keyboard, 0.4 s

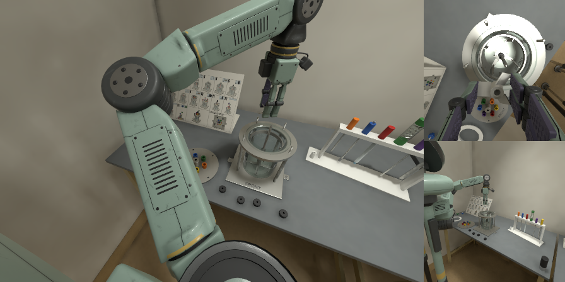R 172 269 427, -1 100 0, 12 0 -99, 45. Base. Head 22 45. Camera 1351, 0 70 71, 100 0 0

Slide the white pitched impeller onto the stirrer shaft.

> d20 f21 s13 q1 x9
